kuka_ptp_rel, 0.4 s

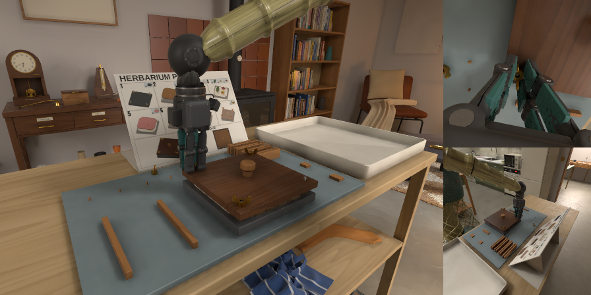R joints 115 35 45 90 113 62 166, 825 -233 907, 0 0 -100, -83 56 0, 13. Torso joints 639. Base. Camera 539 235 1140, 39 -86 -34, -91 -42 1

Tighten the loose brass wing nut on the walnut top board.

PTP_REL {A1 -1.66, A2 1.24, A3 2.84, A4 -0.06, A5 -2.14, A6 1.79, A7 -25.97}
GRIP(42.1)
